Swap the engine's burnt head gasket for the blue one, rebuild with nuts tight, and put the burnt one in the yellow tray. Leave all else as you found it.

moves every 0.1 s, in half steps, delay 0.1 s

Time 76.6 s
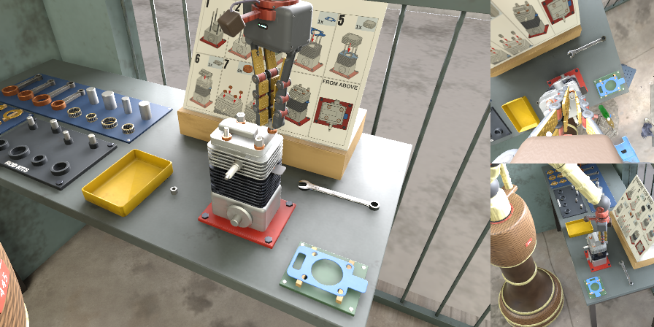C539 R513581381500600500573500431012e451434342

R497496494499374499500
R497496494499374499500
R498496496497372500500
R498496496497372500500
R498496496499374499500
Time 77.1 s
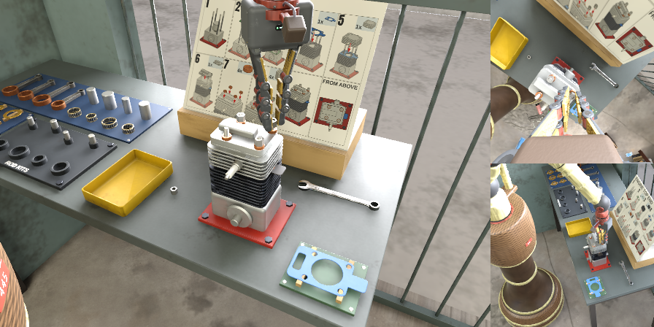C539 R512581381500600500590500543012e451434342

R498496496500374500500
R498496496500374500500
R498496496500374500500
R498496496500382500500
R500494497500422500500
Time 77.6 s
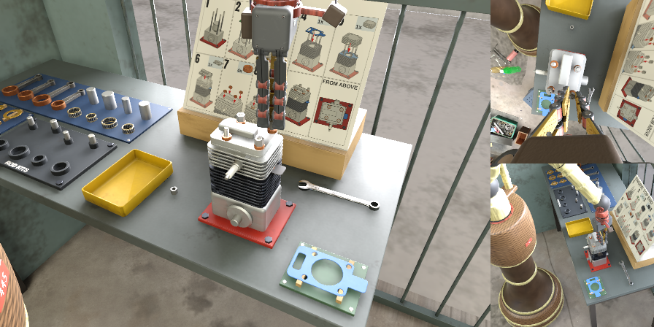C539 R512581381500600500515500599012e451434342

R500492497500466500500
hold
hold
hold
R500488497
R497478497500502500500
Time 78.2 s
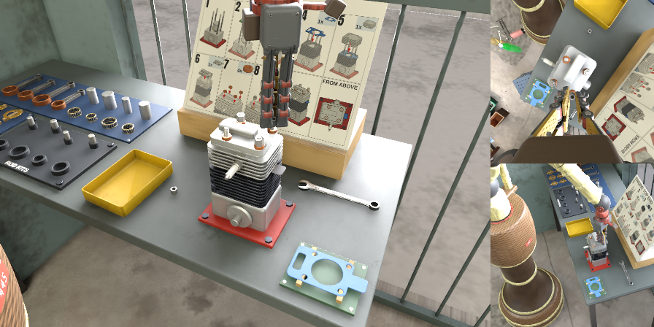C539 R512580380500600500490500600012e451434341

R496466499501514499500
R487464499500528500500
R466470504500544500500
R440480512500558500500
R410488521500576500500
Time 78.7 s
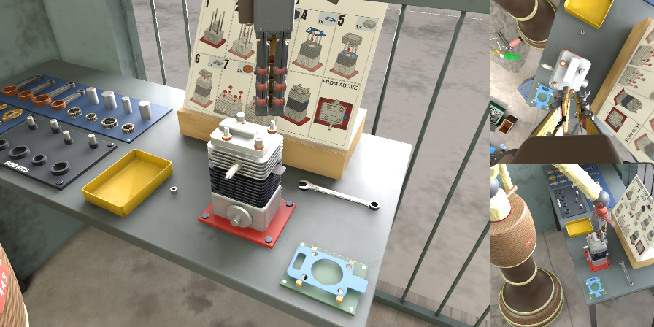C539 R510574381500600500508500600012e447430340

R388496527499588501500
R375500529501598501500
R377506528501602501500
R396524521501604501500
R423550516500604503500
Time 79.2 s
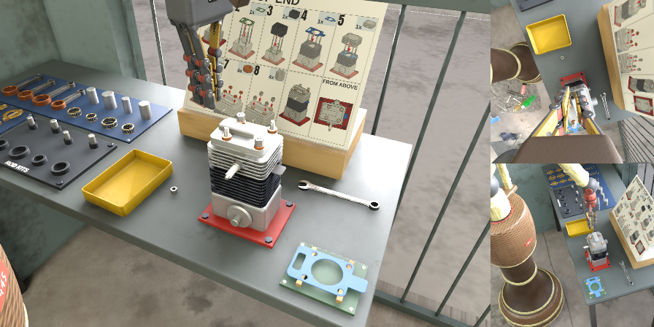C539 R483574388501600500574499567012e433423343

R456588509502606504500
R480612504503604503500
R494618497501596501500
R497606497501586499500
R498584496501564499500
